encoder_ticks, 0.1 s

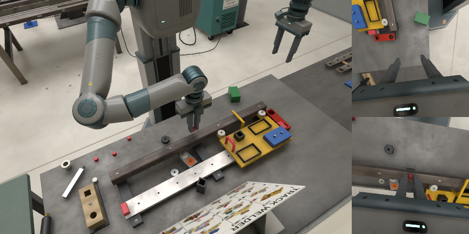R joints 54 35 -74 122 -117 99 -97, 463 -134 118, -1 0 -100, 5 100 0, 17. L joints 88 73 -93 134 86 -87 149, 424 362 258, 0 0 -100, -100 3 0, 69. Torso joints 830. Base. Camera 926 -448 835, -58 30 -76, 51 86 -5
2664,2447,1209,3432,711,3180,944,17,3050,2874,992,3570,3027,1056,3747,69,830,0,0,2048

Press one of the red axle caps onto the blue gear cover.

2699,2347,1204,3334,714,3189,943,0,3050,2875,992,3570,3027,1057,3746,69,830,0,0,2048
